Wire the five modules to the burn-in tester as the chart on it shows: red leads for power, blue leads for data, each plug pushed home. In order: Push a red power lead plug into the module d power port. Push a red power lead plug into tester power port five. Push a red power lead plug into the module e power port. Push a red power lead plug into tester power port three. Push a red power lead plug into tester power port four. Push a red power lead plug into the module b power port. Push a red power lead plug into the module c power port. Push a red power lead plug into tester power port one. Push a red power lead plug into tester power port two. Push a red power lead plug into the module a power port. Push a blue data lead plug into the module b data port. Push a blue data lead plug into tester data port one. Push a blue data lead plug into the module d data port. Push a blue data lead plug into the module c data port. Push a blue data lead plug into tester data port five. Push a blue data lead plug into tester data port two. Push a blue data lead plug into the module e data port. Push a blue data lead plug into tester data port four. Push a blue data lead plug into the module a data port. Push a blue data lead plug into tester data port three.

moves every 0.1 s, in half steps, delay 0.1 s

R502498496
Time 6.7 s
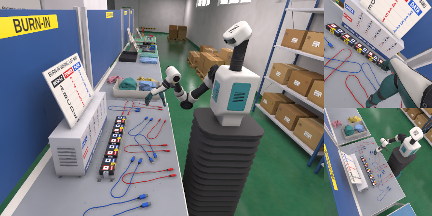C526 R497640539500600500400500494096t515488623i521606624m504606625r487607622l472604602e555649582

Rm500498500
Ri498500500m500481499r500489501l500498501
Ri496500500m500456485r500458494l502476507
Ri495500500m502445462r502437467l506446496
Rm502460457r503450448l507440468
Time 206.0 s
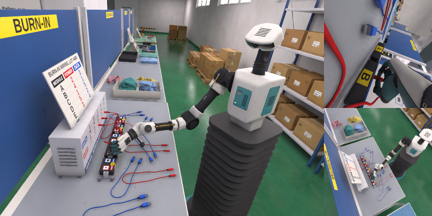C526 R436681466407536494506498400000t517537605i519557607m507546562r489543556l478542551e552654520

R505524507
R503516506
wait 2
R503510504
R503502504
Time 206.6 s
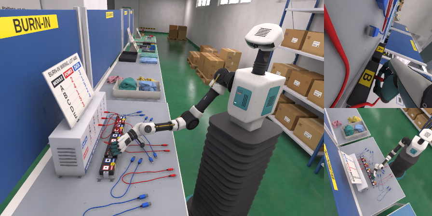C526 R436682467407536494506498400000t518537605i518557607m507546562r489543556l478542551e552654520

R502496501
R503492499
R503490499
hold
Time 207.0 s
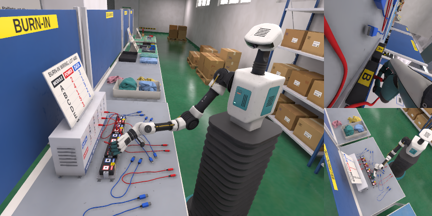C526 R436681466407537494506499400000t519537605i519557607m507546562r489543556l478542551e553654520

hold
hold
R502494501t501508496i502491495
R502496501t499500500i500499500
Rt500498500i500502500
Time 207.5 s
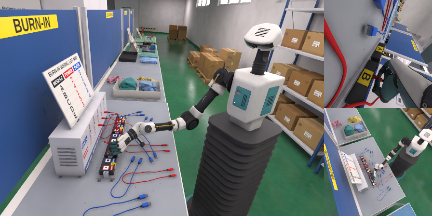C526 R436681466407537494506499400000t519536606i519557607m507546562r489543556l478542551e553654520

R503496499t500496502i499504500
R509494500t500492500i499508499m500499503r500499502l500499501
R518490501t499491500i499509499m500498507r501496503l501498505
R534488500t498495499i499505500m500498507r500499505l500499504
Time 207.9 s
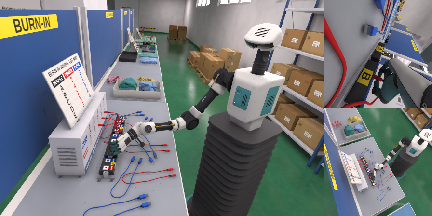C526 R436681467407537494506499400007t519532607i518562607m507545563r490543556l478541551e553654520

R546484500m500499507r500499503l501498504
R564482501t499501500m499500505r500501505l501499504
R576478503l501499504
R589476503m500500502r500501503
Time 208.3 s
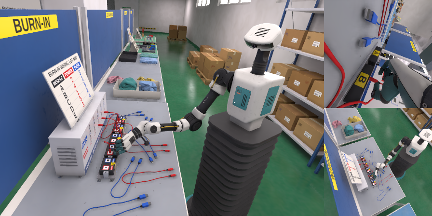C526 R444678467407537494506499400013t517527606i517567607m506543572r490541561l479539556e560658522

R592474507501500498500r500499503
R580476521502496480500t500503499i500497499r500499501
R563480539500492462500t500501500i500500501r500499501
R551490548502490446500t500503499i500497499m500500499
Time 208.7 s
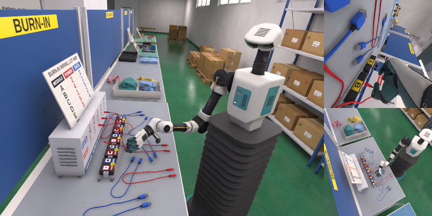C526 R462674470411544493507499400011t517529606i517566607m506543574r490540565l479539559e573663531

R548500549503490440500t500499500i500500501m500500501r500500501
R550506546506492439500t500502500i500497499m500501500r500500499
R552508542508494439500t500499501i500500501m500501501r500500501
R556512540511496438500
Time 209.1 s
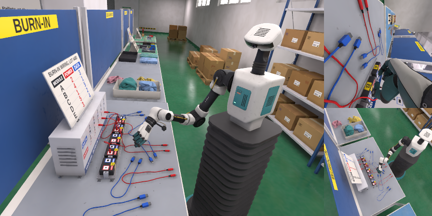C526 R471675478430571490512498401010t517529606i517565608m507543574r490540566l479539559e567660542

R554512539511496438500i500501500r500500501
R555516541511496438500
R552514542512498440500
R553514540513500439500
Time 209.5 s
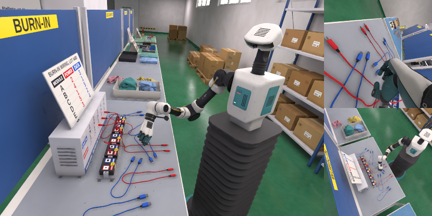C526 R485680488469595496515500401011t517529606i518565608m507544574r490540566l479539559e558653553

R552512538511502438500
R551510537509502437500
R548508533509502437500
R545508529509502437500
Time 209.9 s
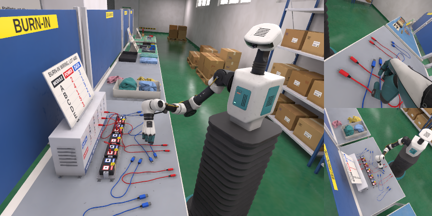C526 R495683495504600503514502401011t517529606i518565608m507544574r490540566l479539559e554650555

R544506524506504439500
R536506517504504447500
R528506511502502458500
R518508505501502473500
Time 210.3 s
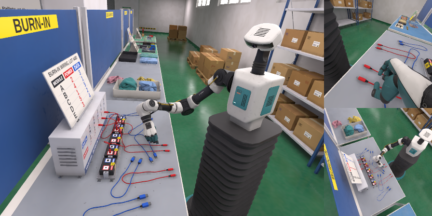C526 R505684500543590506512501401011t517529606i518565608m507544574r490540566l479539559e550647554

R509508500
R504506500499500497500
hold
hold
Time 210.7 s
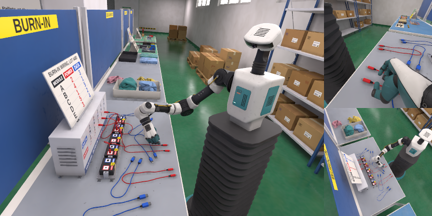C526 R507686501554584506512500401011t517529606i518565608m507544574r490540566l479539559e549648552

hold
R509500500
R518504501
R529510502
